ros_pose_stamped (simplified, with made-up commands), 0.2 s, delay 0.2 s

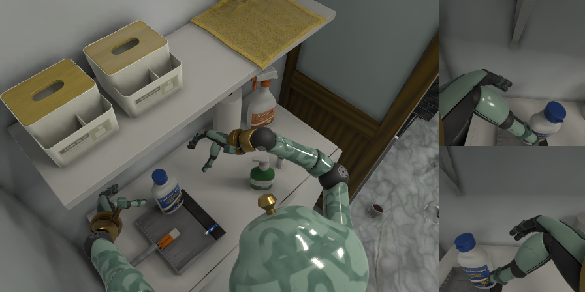R 503 -97 244, 8 70 -71, 99 -12 0, 69, tips 12 -2 104, 18 80 105, 4 80 105. L 501 109 253, 24 -75 -62, -88 -43 18, 81, tips 13 10 103, 18 -89 104, 3 -90 105. Camera 61 116 1014, 47 -30 -83, -56 -83 -2
right_pose: {position: {x: 0.5028, y: -0.0975, z: 0.2442}, orientation: {x: -0.691, y: -0.613, z: -0.286, w: 0.254}}
right_gripper: {position: 0.0693}
right_thumb: {thumb_x: 0.0123, thumb_y: -0.0017, thumb_z: 0.1045}
right_index: {index_x: 0.0182, index_y: 0.0800, index_z: 0.1054}
right_middle: {middle_x: 0.0036, middle_y: 0.0805, middle_z: 0.1051}
left_pose: {position: {x: 0.5007, y: 0.1085, z: 0.2534}, orientation: {x: 0.784, y: -0.441, z: 0.320, w: 0.298}}
left_gripper: {position: 0.0806}
left_thumb: {thumb_x: 0.0127, thumb_y: 0.0103, thumb_z: 0.1033}
left_index: {index_x: 0.0178, index_y: -0.0890, index_z: 0.1043}
left_middle: {middle_x: 0.0034, middle_y: -0.0895, middle_z: 0.1053}

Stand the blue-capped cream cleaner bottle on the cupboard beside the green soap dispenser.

right_pose: {position: {x: 0.5275, y: -0.0451, z: 0.2543}, orientation: {x: -0.663, y: -0.644, z: -0.274, w: 0.265}}
right_gripper: {position: 0.0695}
right_thumb: {thumb_x: 0.0124, thumb_y: -0.0014, thumb_z: 0.1045}
right_index: {index_x: 0.0181, index_y: 0.0797, index_z: 0.1053}
right_middle: {middle_x: 0.0037, middle_y: 0.0809, middle_z: 0.1051}
left_pose: {position: {x: 0.5006, y: 0.1095, z: 0.2535}, orientation: {x: 0.783, y: -0.442, z: 0.320, w: 0.298}}
